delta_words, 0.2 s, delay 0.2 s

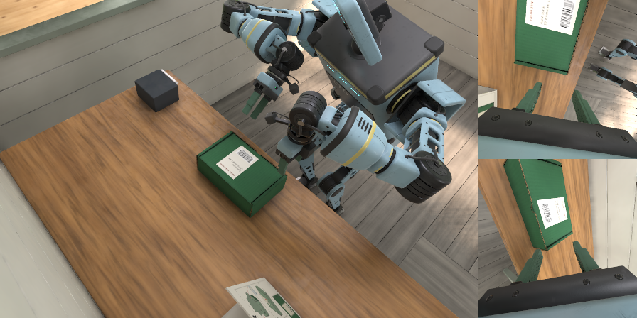R 91 776 750, -53 64 -56, -45 -77 -46, 60. L 195 761 549, -1 100 0, 71 1 70, 60. Base. Camera 939, 6 81 59, 100 -7 0

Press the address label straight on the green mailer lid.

R left 2 down 1 away 1 tipaway 0 L right 0 tipaway 0 B500500500
